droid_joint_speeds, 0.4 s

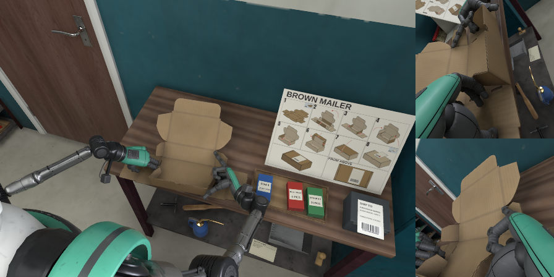R joints 24 26 -15 45 122 -70 -33, 494 -199 821, -16 96 -23, 98 17 4, 96, tips 8 -32 111, 20 37 68, 6 154 102, -10 40 65, -20 39 59. L joints 21 23 -40 95 40 -55 -33, 458 32 797, 18 4 -98, -41 91 -4, 46, tips 13 -18 124, 22 -83 125, 6 -75 125, -10 -42 59, -22 -40 54. Torso joints 324. Base. Camera -8 -387 1737, 58 21 -79, 33 -95 -1

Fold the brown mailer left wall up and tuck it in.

[-0.48, 0.22, 0.16, 0.85, 0.05, 0.35, 0.37, 0.00, 0.007, 0.003, 0.004, 0.000, 0.000, 0.000, -0.008, 0.004, -0.005, 0.000, 0.000, 0.000, 0.000, 0.000, 0.000, -0.01, 0.01, 0.00, 0.01, 0.00, 0.00, 0.00, 0.52, 0.000, 0.002, 0.000, 0.000, 0.000, 0.000, 0.000, 0.000, 0.000, 0.000, 0.000, 0.000, 0.000, 0.000, 0.000, 0.000, 0.000, 0.000, 0.000]
